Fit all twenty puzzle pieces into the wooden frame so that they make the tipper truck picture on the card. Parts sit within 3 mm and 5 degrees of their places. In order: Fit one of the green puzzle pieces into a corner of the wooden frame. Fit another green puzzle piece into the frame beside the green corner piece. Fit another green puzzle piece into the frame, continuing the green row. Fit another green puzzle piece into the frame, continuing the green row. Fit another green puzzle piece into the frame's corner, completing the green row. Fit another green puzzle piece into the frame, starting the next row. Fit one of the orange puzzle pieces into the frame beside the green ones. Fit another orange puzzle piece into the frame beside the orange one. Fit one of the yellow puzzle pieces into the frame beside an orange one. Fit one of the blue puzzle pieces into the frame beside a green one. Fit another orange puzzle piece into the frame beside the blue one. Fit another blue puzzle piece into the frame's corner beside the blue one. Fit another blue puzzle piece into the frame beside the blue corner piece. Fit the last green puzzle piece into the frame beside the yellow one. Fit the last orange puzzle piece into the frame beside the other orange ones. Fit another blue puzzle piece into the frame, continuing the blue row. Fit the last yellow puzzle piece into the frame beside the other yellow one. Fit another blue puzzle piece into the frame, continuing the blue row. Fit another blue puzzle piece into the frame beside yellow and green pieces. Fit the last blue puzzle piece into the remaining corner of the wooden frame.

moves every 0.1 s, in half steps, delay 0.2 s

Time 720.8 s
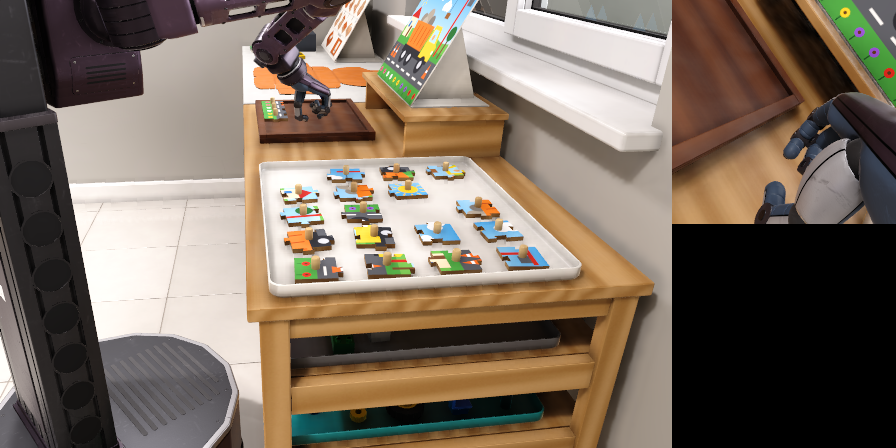C525 R491588561503600501585497552012t515522591i514557591m505536562r491534556l482533550e499511501

R537500394500496502500e511518362
R533500394500496502500e500540348
R533500394e484552341
R531498392498496500500e464554341
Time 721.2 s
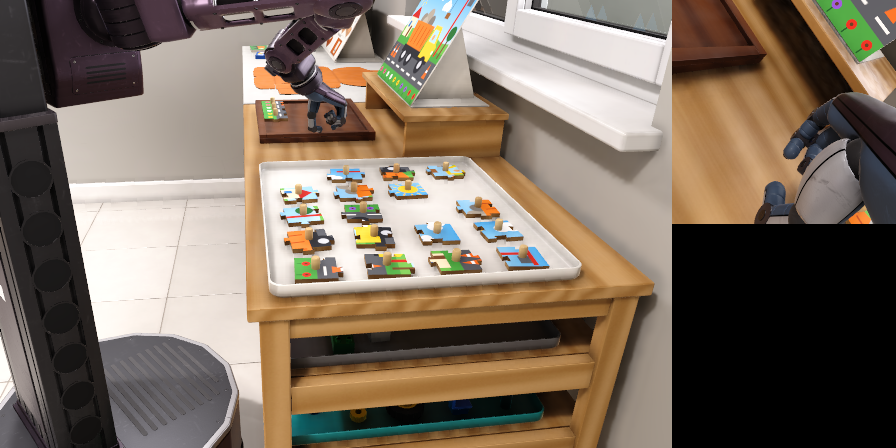C525 R499588540502600501584498555012t515522591i514557591m505536562r491534556l482533550e504512476

R529498392498496500500
R529498392500496500500
R527498391500496502500
R525500389498496502500e409528380
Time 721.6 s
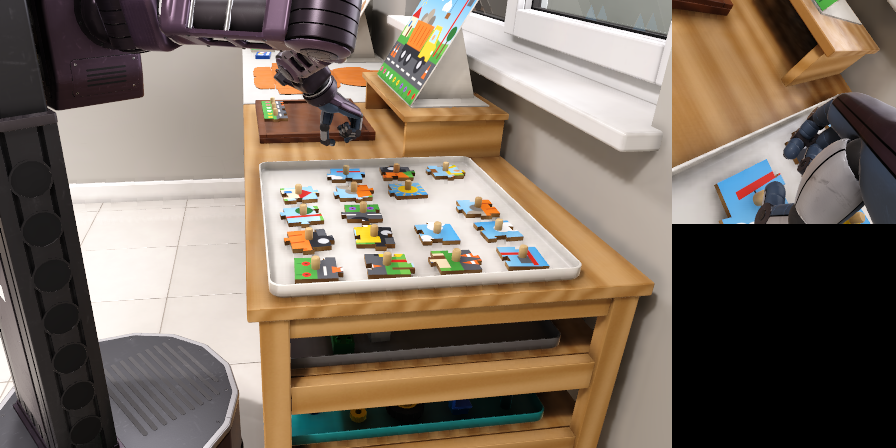C525 R506588518502600501582498557012t515522591i514557591m505536562r491534556l482533550e498522444

R523500391498496500500e404524396
R523500393498496500500e401518410
R521504393498496500500
R518508401500496500500
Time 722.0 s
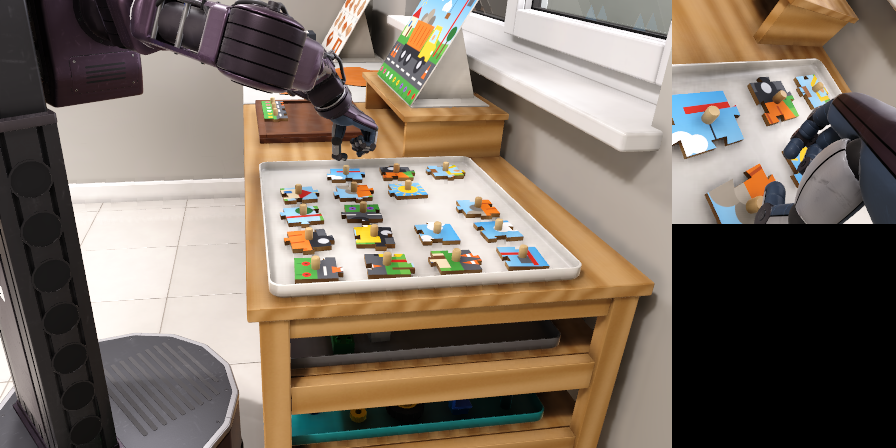C525 R511588496501600500580499560012t515522591i514557591m505536562r491534556l482533550e480527420

R515516417
R510522435498498502500
R507526458
R503526476
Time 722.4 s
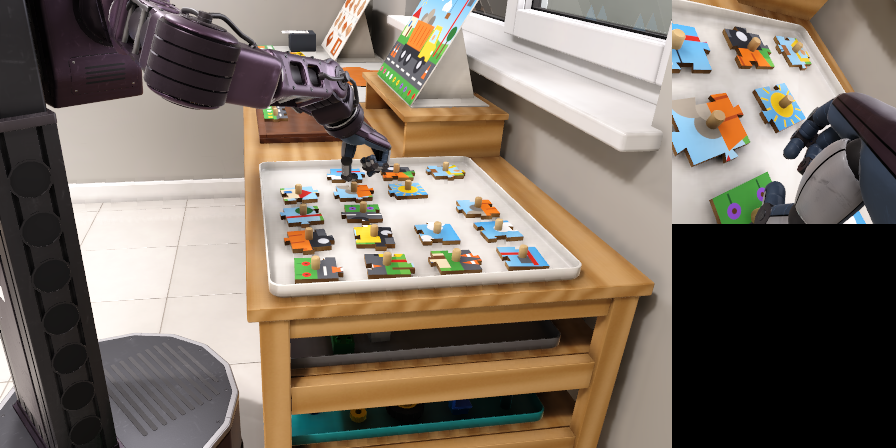C525 R515590477501600501579499561012t515522591i514557591m505536562r491534556l482533550e463529408

R501518490
hold
hold
hold
